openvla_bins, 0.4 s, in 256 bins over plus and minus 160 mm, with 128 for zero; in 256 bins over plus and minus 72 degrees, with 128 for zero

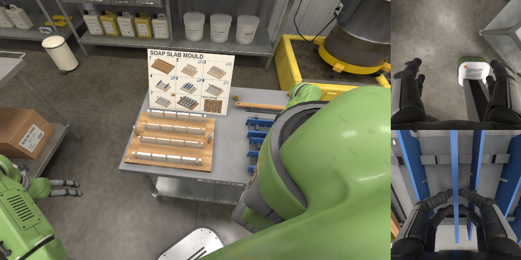R 389 17 864, 0 57 82, -11 82 -56, 7, tips 18 -12 147, 18 12 148, -18 12 148, -18 -12 147. L -468 239 615, 0 57 82, 84 -45 31, 126, tips 18 74 147, 18 -74 147, -18 -74 147, -18 74 147. Base. Head -33 55. Camera 770, 0 -57 -82

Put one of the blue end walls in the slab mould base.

128 128 128 128 128 128 0 128 156 111 128 93 100 128 91 99 128 160 101 128 128 128 128 128 128 255 128 128 128 128 128 128 128 128 128 128 128 128 128 128 128 128 128
